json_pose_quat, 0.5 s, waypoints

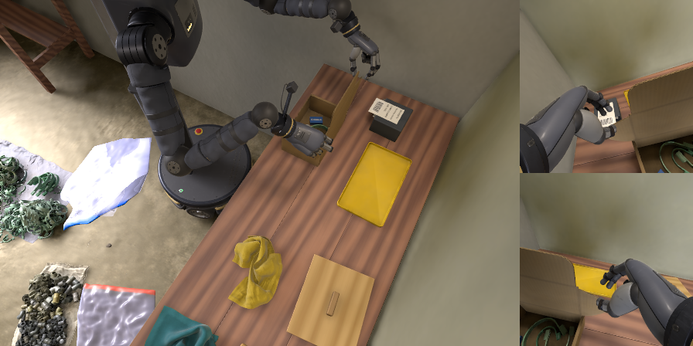R 574 -284 1038, 36 37 -86, 86 -48 15, 26, tips 15 27 124, 24 67 125, 6 67 125, -10 41 66, -21 39 60. L 689 7 1042, 6 -37 -93, -96 23 -16, 26, tips 15 -27 124, 24 -67 126, 6 -67 125, -10 -40 66, -21 -39 60. Base. Camera 504 -862 1915, -10 45 -89, 99 16 -3
{"right": {"position": [0.574, -0.284, 1.038], "rotation": [0.065, -0.821, -0.504, -0.259], "gripper": 0.026, "thumb": [0.015, 0.027, 0.124], "index": [0.024, 0.067, 0.125], "middle": [0.006, 0.067, 0.125], "ring": [-0.010, 0.041, 0.066], "little": [-0.021, 0.039, 0.060]}, "left": {"position": [0.689, 0.007, 1.042], "rotation": [0.090, 0.598, -0.778, 0.170], "gripper": 0.026, "thumb": [0.015, -0.027, 0.124], "index": [0.024, -0.067, 0.126], "middle": [0.006, -0.067, 0.125], "ring": [-0.010, -0.040, 0.066], "little": [-0.021, -0.039, 0.060]}, "base": [0.000, 0.000, 0.000]}

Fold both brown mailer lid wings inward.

{"right": {"position": [0.579, -0.267, 1.013], "rotation": [0.067, -0.820, -0.502, -0.265], "gripper": 0.016, "thumb": [0.015, 0.030, 0.124], "index": [0.024, 0.064, 0.126], "middle": [0.006, 0.064, 0.125], "ring": [-0.010, 0.040, 0.066], "little": [-0.021, 0.040, 0.060]}, "left": {"position": [0.685, 0.001, 1.013], "rotation": [0.098, 0.592, -0.779, 0.182], "gripper": 0.006, "thumb": [0.015, -0.034, 0.123], "index": [0.024, -0.060, 0.125], "middle": [0.006, -0.063, 0.124], "ring": [-0.010, -0.041, 0.066]}, "base": [0.000, 0.000, 0.001]}
